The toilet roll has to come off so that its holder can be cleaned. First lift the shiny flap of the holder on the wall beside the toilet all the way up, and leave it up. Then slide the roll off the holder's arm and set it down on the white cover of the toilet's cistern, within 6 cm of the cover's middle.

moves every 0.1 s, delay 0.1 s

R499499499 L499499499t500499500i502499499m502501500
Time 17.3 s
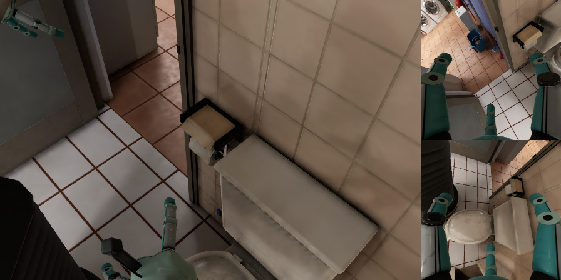C550 R484651317481568571595493532142t500418647i571541647m429541647e456640225 L404641465565564542555498417142t500582647i571459647m429459647e425571426

Lt500497500i514492492m506503501
Lt500497500i517490489m506503501
Lt500496500m507504501
Lt500495501m506504501
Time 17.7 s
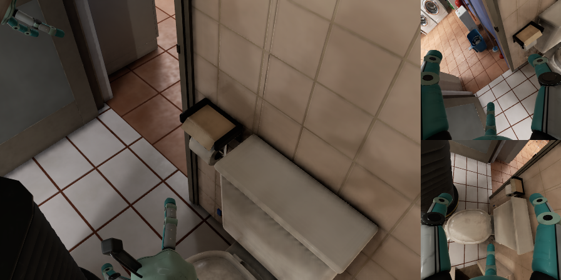C550 R484651317481568571595493532142t500418647i571541647m429541647e456640225 L404641465565564541555498417142t500579647i584451639m435462648e425571426

Lt500494501m506504501
Lt500494501m506504500
Lt500495500m506503499
Lt500496500m505503499
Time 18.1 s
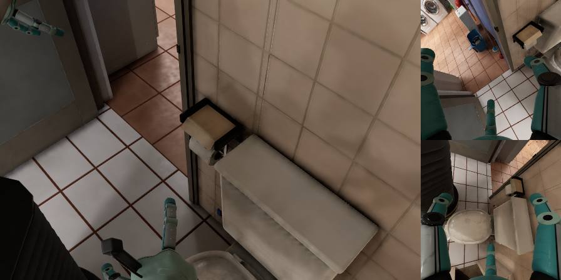C550 R484651317481568571595493532142t500418647i571541647m429541647e456640225 L404641465565564541555498417141t500570648i588449636m445468648e425571426

Lt500496500m506503499
Lt500495500
Lt500495499m503502499
Lt500495499
Lt500494500
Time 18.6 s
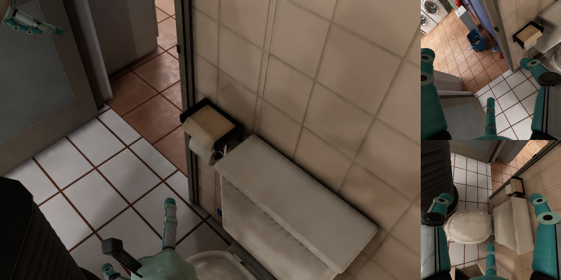C550 R484651317481568571595493532142t500418647i571541647m429541647e456640225 L404641465565564541555498417133t500564647i588449636m450471647e425571426

Lt500493499
Lt500493499
Lt500495499
L498498499
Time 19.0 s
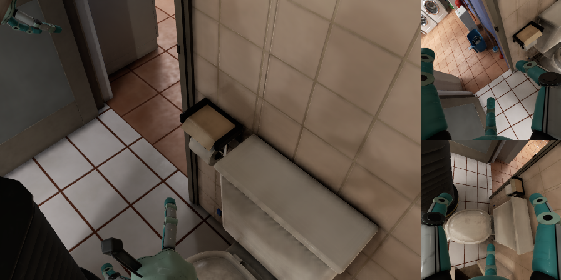C550 R484651317481568571595493532142t500418647i571541647m429541647e456640225 L404641465565564541555498417127t500555646i588449636m450471646e425571426

L497497498
Lt500501500
L498497498
hold
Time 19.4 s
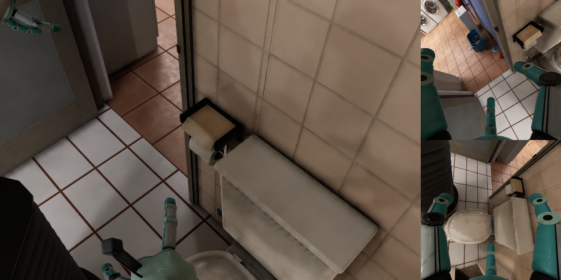C550 R484651317481568571595493532142t500418647i571541647m429541647e456640225 L403640465565564541555498417127t500554646i588449636m450471646e424571425

Lt500501500
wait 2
R498501499 L498500499
R498506499e501509501 L498506499e503509499
R499516499e500517501 L498516499e503518499
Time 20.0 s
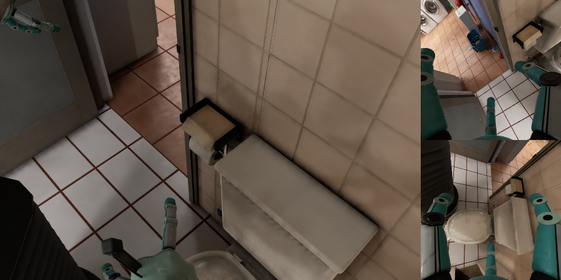C550 R484651317481568571595493532142t500418647i571541647m429541647e456640225 L403640464565564541555498417128t500556646i588449636m450471646e424571425

R499526499e500527501 L499526499e503528500
R499533499e500533501 L499533499e503533502
R499533499e500534501 L499533499e503534502
R499531499e500532501 L499531499e503532501
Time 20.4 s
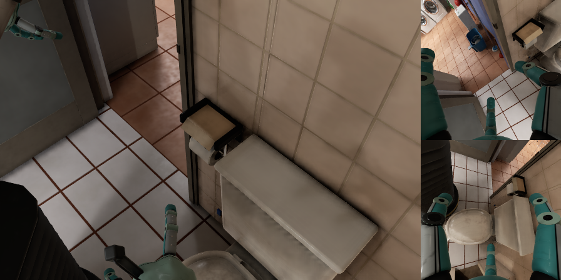C550 R484657317481568571595493532142t500418647i571541647m429541647e456646225 L403647464565564541555498417128t500556646i588449636m450471646e424577426

R499527499e501529501 L499527499e503530499
R499525499e501527501 L499525499e503529498
R499522499e501525501 L499521499e504527495
Re501518502 L499514499e504521494
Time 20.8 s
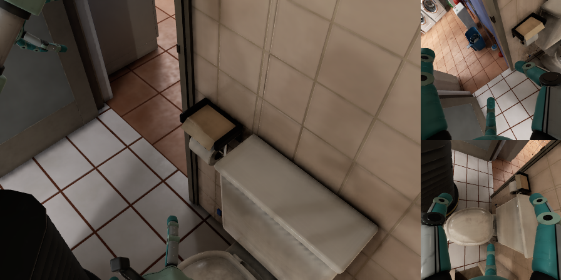C550 R484666317481568571595493532142t500418647i571541647m429541647e455655225 L403656464565564541555498417128t500556646i588449636m450471646e424586427

Le504513494
hold
hold
hold
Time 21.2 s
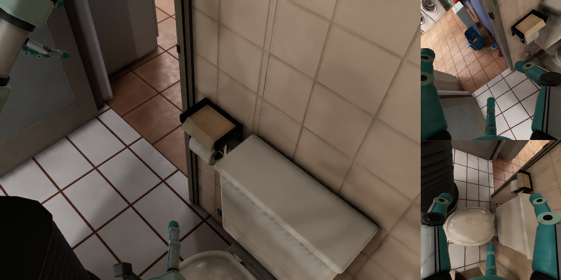C550 R484670317481568571595493532142t500418647i571541647m429541647e456660225 L403660464565564541555498417128t500556646i588449636m450471646e425590425

R498500492 L500504499499502501500
R497500484 L502509497498505503500
R495500471 L505516496497509506500
R493499462 L508522494496512509500
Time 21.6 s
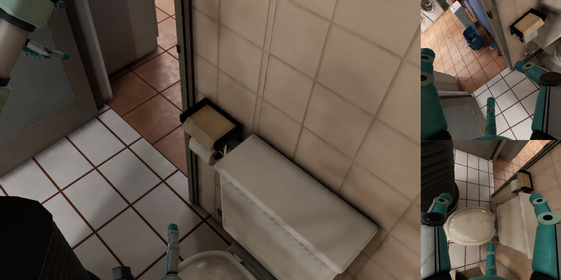C550 R484670314481568571595493532142t500418647i571541647m429541647e454660223 L404662464565566538552498415128t500556646i588449636m450471646e425591426

R493499457 L511528491494516511500
R493499457 L513533489493518513500
R494499463 L515537487493520514500
R495499471 L517540486493520515500
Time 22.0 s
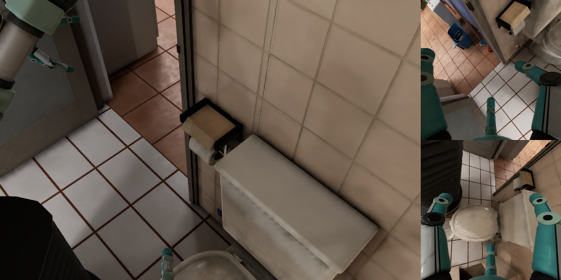C550 R482670302481568571595493532142t500418647i571541647m429541647e449660214 L408672461561576523537498407128t500556646i588449636m450471646e431598427

R496499482 L520543484493521515500
L523546482494521515500
R498499496 L527551480494521515500
L530555478495520515500e548553475
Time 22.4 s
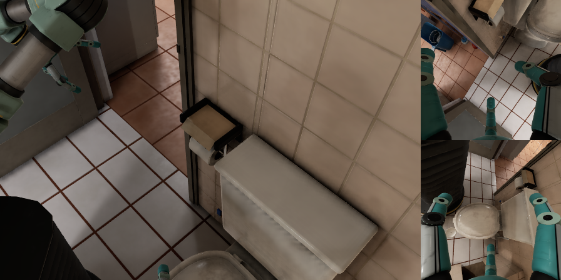C550 R481670297481568571595493532142t500418647i571541647m429541647e446660211 L414685456552585505517496402128t500556646i588449636m450471646e442609425

L534558475497519514500
L537559473499517512500
L539559472501514510500
L541559471503511507500
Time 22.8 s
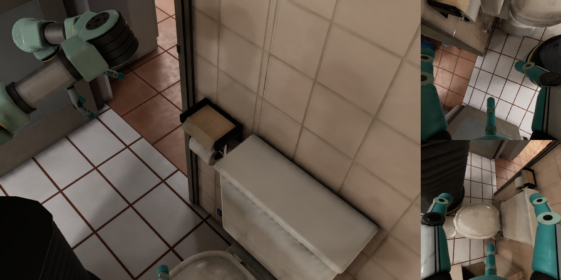C550 R481670297481568571595493532142t500418647i571541647m429541647e446659211 L423701449541591495501494400128t500556646i588449636m450471646e453622419

L542558471505508504500
L543557470507505501500
L544555470509501498500e523577420
L546554469512498496500e512581410
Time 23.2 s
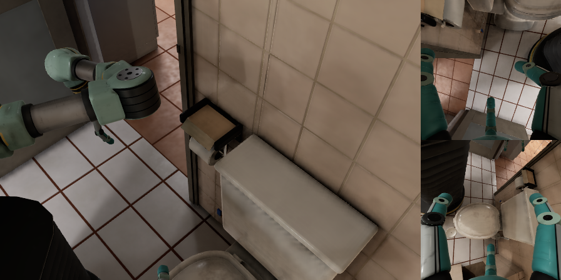C550 R481670297481568571595493532142t500418647i571541647m429541647e446659211 L436718441536593497492499400128t500556646i588449636m450471646e464643402

L547552469514495493500
L548551468516493490500
L547547468516491487500
L545543469516489485500e465561396
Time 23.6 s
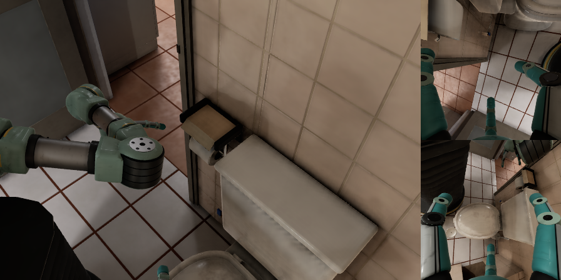C550 R481670297481568571595493532142t500418647i571541647m429541647e446659211 L451734433541591512497514401128t500556646i588449636m450471646e467667374

L540535473514489485500e472526418
L534527479513489486500e486491446
L525519485511491489500e498473470
L518513491508493492500e504471485
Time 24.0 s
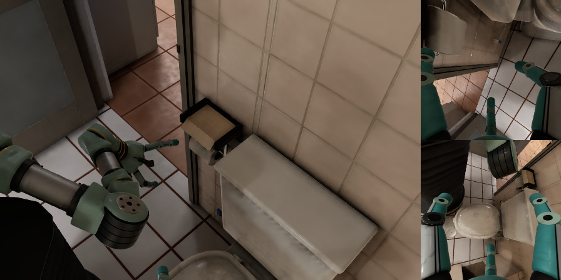C550 R481670297481568571595493532142t500418647i571541647m429541647e446659211 L463745425551581529510527404128t500556646i588449636m450471646e459681348

L511507494505495495500e503480493
L505503497e503487497
Le501494498
hold
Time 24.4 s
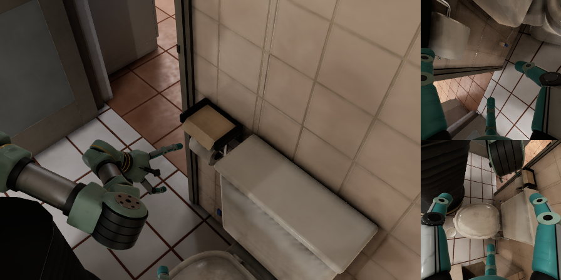C550 R481670297481568571595493532142t500418647i571541647m429541647e446659211 L467748423554577536517532407128t500556646i588449636m450471646e459674344

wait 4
R498498501 L499500502
hold
hold
L500499502
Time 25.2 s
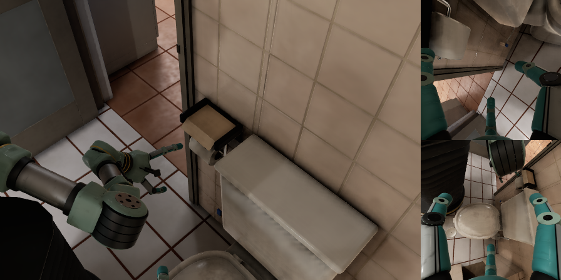C550 R481670297481568571595493532142t500418647i571541647m429541647e446659211 L467748424554576536517532407128t500556646i588449636m450471646e460674344

R499498501
hold
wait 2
L505501505t500499500
L512503509
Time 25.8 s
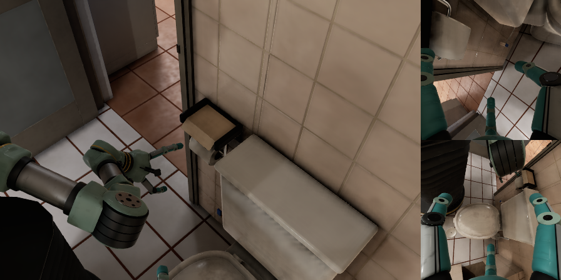C550 R481670297481568571595493532142t500418647i571541647m429541647e446659211 L467748424554576536517532407128t500556646i588449636m450471646e460674344

L520505514
L526506517
L528506519
L529503519500500501500
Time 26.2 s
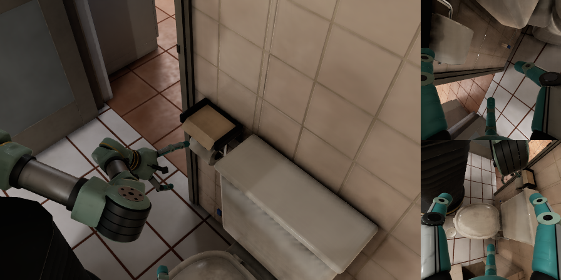C550 R481670297481568571595493532142t500418647i571541647m429541647e446659211 L473750428554576536517532407127t500555646i588449636m450471646e461673347

L523491515
L516477509499499502500
L508464504498499503500
L503455501497498503500i501499499
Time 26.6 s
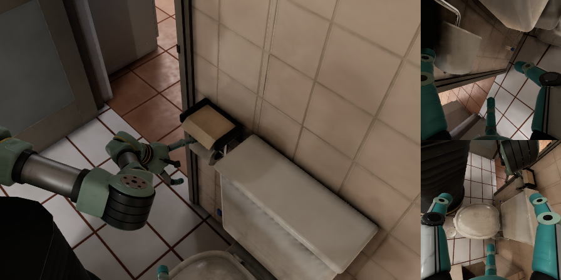C550 R481670297481568571595493532142t500418647i571541647m429541647e446659211 L480746432552578536517532407127t500555646i588449636m450471646e464666352

L503451502497498505500i502499498
L504450503496497505500i503499497
L508451507496497506500i504499497
L510452510495497506500e500435516
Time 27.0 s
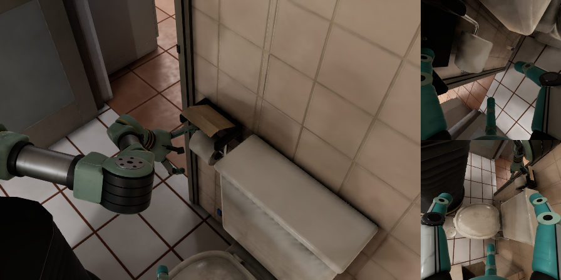C550 R481670297481568571595493532142t500418647i571541647m429541647e446659211 L481732432547581534518529406128t500555646i590449634m450471646e465650353

L515455514495497507500i502499499
L519457517495497507500i499500501
L522463519495497507500i496500503
L523468521495497506500i494501505
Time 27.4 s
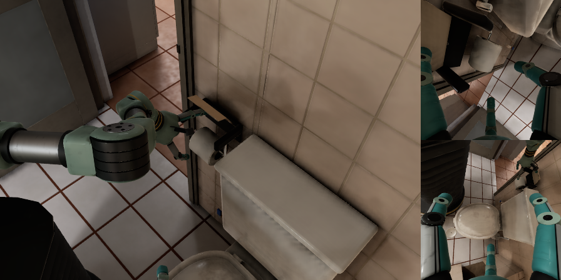C550 R481670297481568571595493532142t500418647i571541647m429541647e446659211 L485721436541585531518526405129t500555646i591448634m450471646e465636357

L521475520496497505500i494501505
L517481517497498504500i495502503
L511488512i504499496
Li506499495
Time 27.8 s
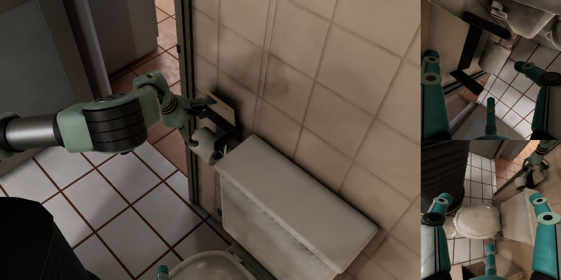C550 R481670297481568571595493532142t500418647i571541647m429541647e446659211 L491714441536589529520523405124t500555646i583450640m450471646e464625365

Li507500495
Li506500495
Lt500501500i506499495
Li507496494
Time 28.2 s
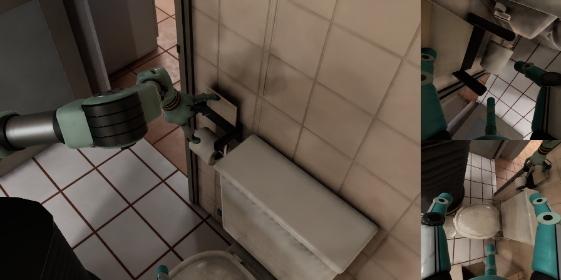C550 R481670297481568571595493532142t500418647i571541647m429541647e446659211 L492713442535589529520523405126t500555646i587452636m450471646e463624366

L499499499500500499500i508493492
L496502496501501497500i506493493
L491507491502502494500i504493495
L484514485503504489500i501495498
L477521478504505486500i497499503
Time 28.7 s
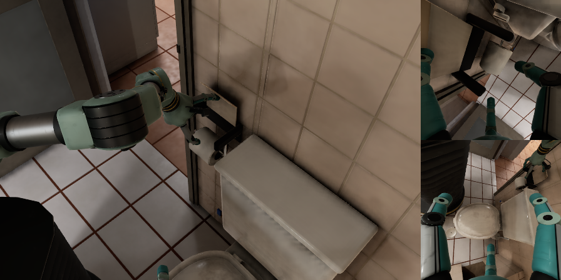C550 R481670297481568571595493532142t500418647i571541647m429541647e446659211 L491714441538588529519523405130t500555646i590446632m450471646e464626364

L471527472505507482500i498502503
L467531470507508479500t500499500i499503502
R499499501 L467533472508509477500i500503501
L470534479509509475500
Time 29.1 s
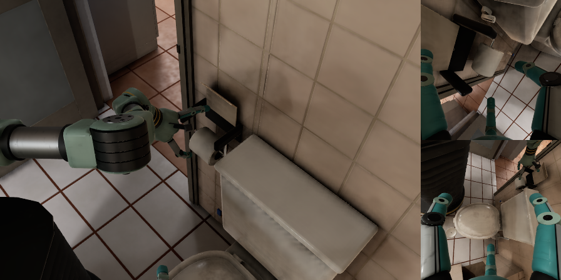C550 R481670297481568571595493532142t500418647i571541647m429541647e446659211 L485721434552581529518523404128t500555646i589447635m450471646e465636359

L478536490509509475500
L485538502509509475500
L495541516508509475500
L503543528508509475500
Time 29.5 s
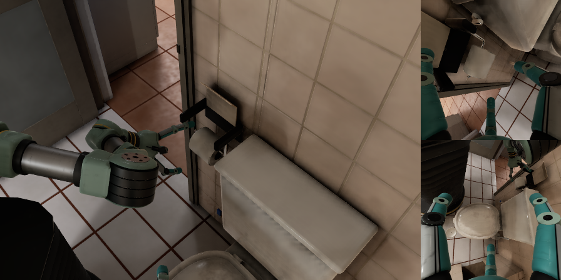C550 R481670297481568571595493532142t500418647i571541647m429541647e446659211 L479732429572563530515527405127t500555646i589449635m450471646e466662358

L511544536507509476500
L518542539507508478500
L524536535505506482500
L529528528504504487500
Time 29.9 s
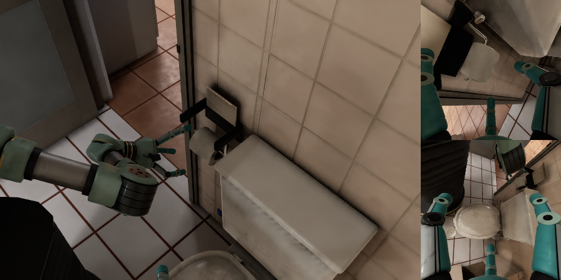C550 R481670297481568571595493532142t500418647i571541647m429541647e446659211 L482745437587541526513531406127t500555646i589449635m450471646e461687369

L531520520
L532514514
L531510510
L529508508
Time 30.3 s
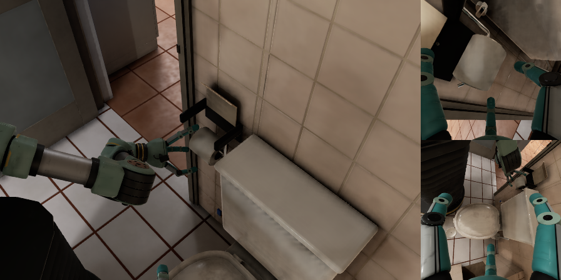C550 R481670297481568571595493532142t500418647i571541647m429541647e446659211 L490752445592530524513533407127t500555646i589449635m450471646e458693379

L526507507
L522506506
L515503504
hold
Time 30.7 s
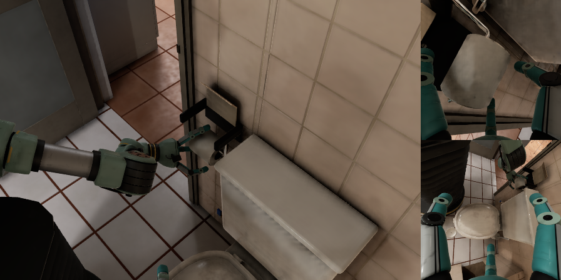C550 R481670297481568571595493532142t500418647i571541647m429541647e446659211 L499755447592530524514533407127t500555646i589449635m450471646e460690384

L503500501
hold
hold
hold
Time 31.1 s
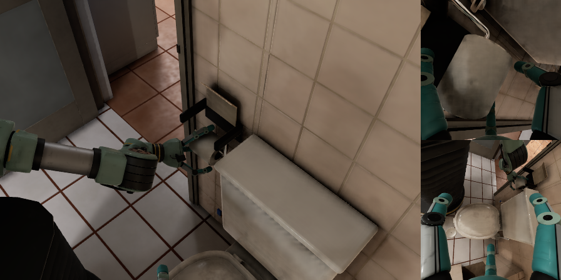C550 R481670297481568571595493532142t500418647i571541647m429541647e446659211 L501756448592530524514533407127t500555646i589449635m450471646e460689385

Lt500494499i495503503m510505500
Lt500478499i485509510m514508500
Lt500479499i485509510m514508500
Lt500484499i486509508m512507500
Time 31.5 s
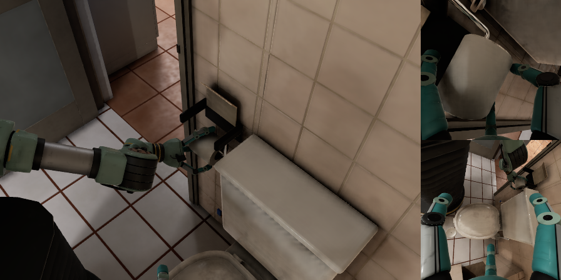C550 R481670297481568571595493532142t500418647i571541647m429541647e446659211 L501756448592530524514533407104t500541646i580454641m460477646e460689385

Lt500489497i491505504
Lt500495499i494504502m509505500
Lt500496498i493504502m511505499
Lt500501500i491505503m513505498
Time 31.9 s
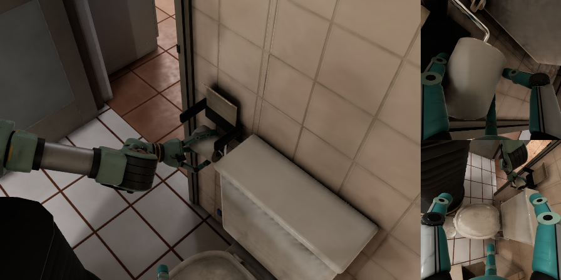C550 R481670297481568571595493532142t500418647i571541647m429541647e446659211 L501756448592530524514533407085t500530644i572459645m467482647e460689385

Lt500503501i488506504m513503498
Lt500507503m512500497
Lt500507503m510497497
Lt500503502m509494497
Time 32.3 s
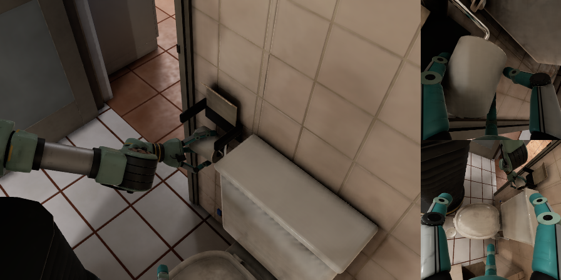C550 R481670297481568571595493532142t500418647i571541647m429541647e446659211 L501756448592530524514533407083t500535646i571461646m471485647e460689385

hold
hold
hold
hold
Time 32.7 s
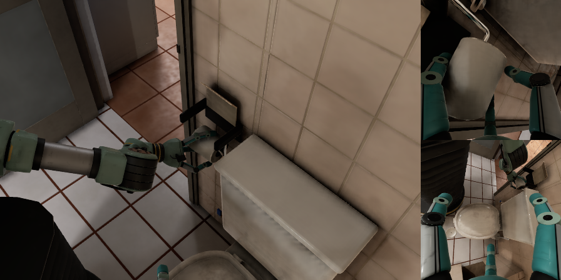C550 R481670297481568571595493532142t500418647i571541647m429541647e446659211 L501756448592530524514533407085t500536647i570461646m471480646e460689385

L499498499
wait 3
L498493501
L496488504
L489486511500499500500
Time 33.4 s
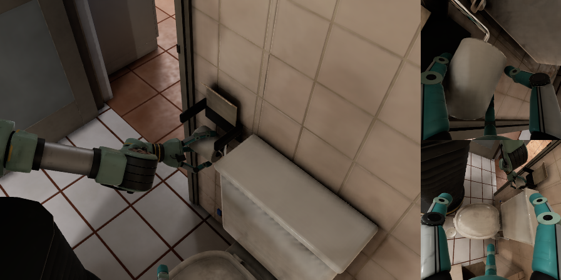C550 R481670297481568571595493532142t500418647i571541647m429541647e446659211 L501755448592530524514533407085t500536647i570462646m471480646e460689384

L482488519500498500500
L474492527500495500500
L468495532500492500500
L463497533500489499500e493509516
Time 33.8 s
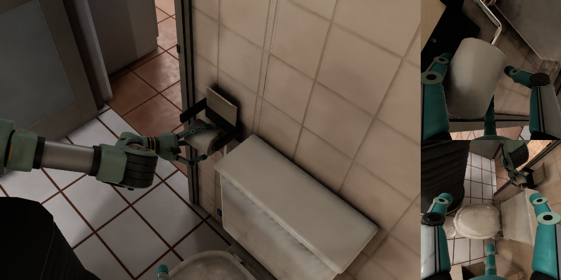C550 R481670297481568571595493532142t500418647i571541647m429541647e446659211 L496752453592530527516533407085t500536647i570462646m471480646e460689386

L460498532500488499500
L459498529500487499500
L460498525500488500500
L465498520500489500500
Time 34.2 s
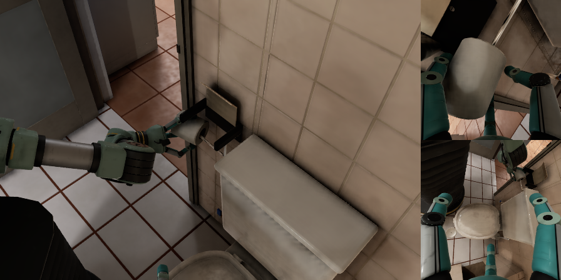C550 R481670297481568571595493532142t500418647i571541647m429541647e446659211 L483752464587530539529533410085t500536647i570462646m471480646e458691392

L472499514500492500500
L482499509500494500500
hold
hold
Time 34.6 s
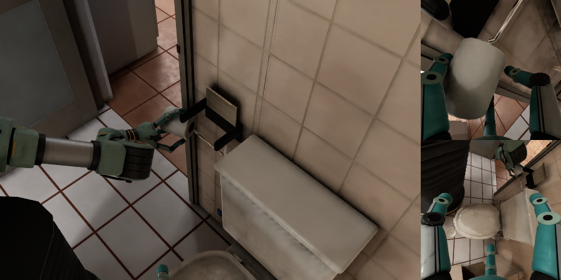C550 R481670297481568571595493532142t500418647i571541647m429541647e446659211 L476752468584530545535533412085t500536647i570462646m471480646e457692394

hold
hold
L491496497502501500500
L481492495503503501500
L467488492506505502500
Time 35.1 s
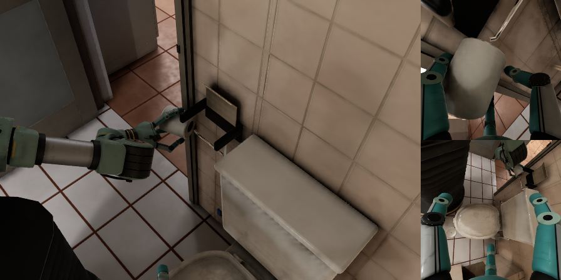C550 R481670297481568571595493532142t500418647i571541647m429541647e446659211 L475752468584530545535533413085t500536647i570462646m471480646e456693394

L457481490508507503500
L455471491512510504500
L460461492516512505500
L473451497519515506500
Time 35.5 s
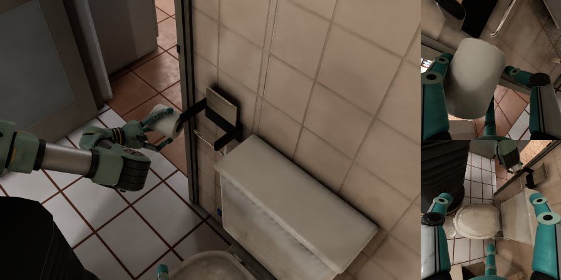C550 R481670297481568571595493532142t500418647i571541647m429541647e446659211 L464746465586529542528542413085t500536647i570462646m471480646e451703389

L485446500520516506500e480527496
L493442503521517506500
L497442504521517506500
L499442504521517506500
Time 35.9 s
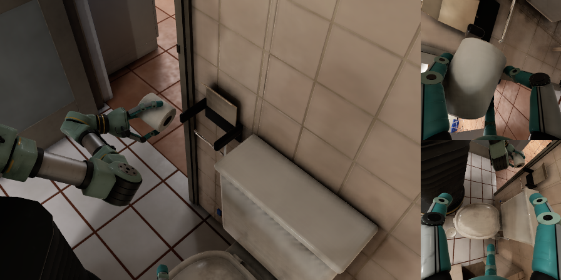C550 R481670297481568571595493532142t500418647i571541647m429541647e446659211 L459733464590528535513558419085t500536647i570462646m471480646e446710388

L502443503521517507500
L506446499521517507500
L512451493522517507500
L520458486521517506500
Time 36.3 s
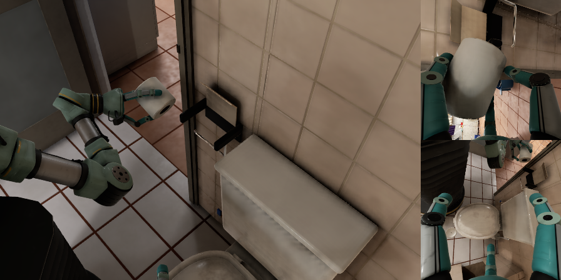C550 R481670297481568571595493532142t500418647i571541647m429541647e446659211 L459716465593529525495574433085t500536647i570462646m471480646e438717393

L527463480521517506500
L536470473521517506500
L543476467521517507500e505499487
L549481461521517507500e511496478
